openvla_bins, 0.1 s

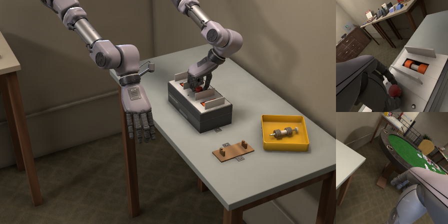R -75 47 1676, 2 83 55, 35 51 -79, 96, tips 15 -12 123, 26 105 124, 5 106 125, -16 106 122, -40 102 103. L 113 -84 1985, 4 83 55, 100 -3 -2, 13, tips 13 -27 124, 22 -65 126, 5 -45 63, -12 -42 57, -28 -40 51. Base. Camera 1124, -2 -84 -55

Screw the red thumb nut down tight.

128 128 128 128 128 128 255 128 128 128 128 128 128 128 128 128 128 128 128 128 128 128 129 128 128 128 91 104 50 128 130 128 128 126 128 128 129 131 128 128 131 128 129 130 128 128 128
